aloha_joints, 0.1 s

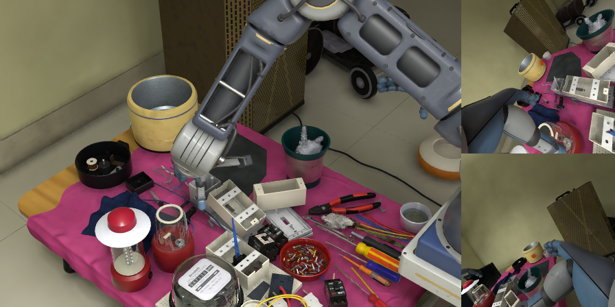R joints 39 68 -8 134 -79 -98 62, 536 -185 488, 32 94 -14, 95 -31 6, 81, tips 13 -28 92, 18 107 93, 3 107 94, -11 108 90. L joints 2 54 -31 105 99 51 -134, 709 275 451, 1 1 -100, -87 50 0, 81, tips 13 10 103, 20 -89 104, 6 -89 106, -8 -34 55. Torso joints 165. Camera 25 912 1300, 52 -57 -63, -75 -66 -2
[0.040, 0.950, -0.549, 1.839, 1.736, 0.886, -2.339, 1.00, 0.013, 0.010, 0.103, 0.020, -0.089, 0.104, 0.006, -0.089, 0.106, -0.008, -0.034, 0.055, 0.684, 1.195, -0.139, 2.341, -1.371, -1.707, 1.089, 1.00, 0.013, -0.028, 0.092, 0.018, 0.107, 0.093, 0.003, 0.107, 0.094, -0.011, 0.108, 0.090, 0.165]

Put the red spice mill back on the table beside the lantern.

[-0.024, 0.843, -0.551, 1.990, 1.759, 0.855, -2.378, 1.00, 0.013, 0.010, 0.104, 0.020, -0.088, 0.105, 0.006, -0.088, 0.105, -0.008, -0.034, 0.055, 0.684, 1.194, -0.139, 2.341, -1.370, -1.707, 1.089, 1.00, 0.012, -0.029, 0.092, 0.018, 0.107, 0.093, 0.003, 0.107, 0.094, -0.011, 0.108, 0.090, 0.165]
